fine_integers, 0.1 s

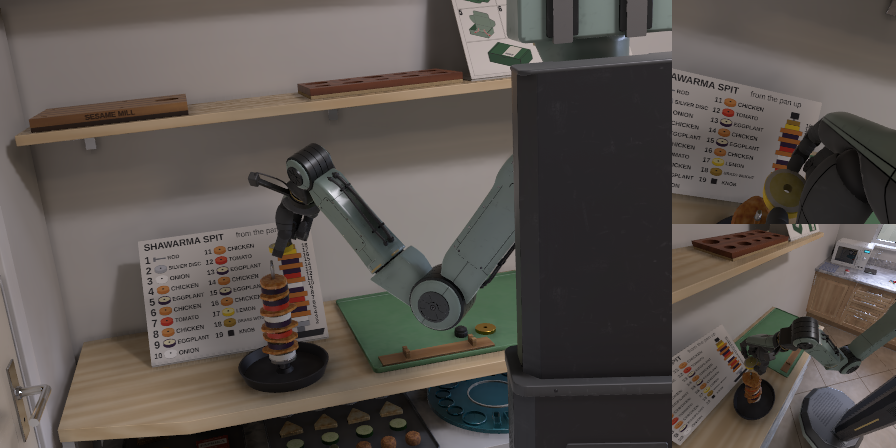R 382 548 1155, 2 35 -94, 100 3 3, 27, tips 23 25 129, 22 89 131, 8 54 77, -13 51 68. Base. Camera -1034 226 1617, 95 13 -28, 11 -99 -9
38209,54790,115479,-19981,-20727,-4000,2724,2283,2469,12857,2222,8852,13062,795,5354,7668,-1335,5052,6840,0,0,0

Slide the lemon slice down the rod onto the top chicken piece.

36313,56542,115196,-19287,-21121,-3932,1223,2298,2873,12747,2291,8358,12956,794,5303,7736,-1333,5056,6832,-17,-8,2
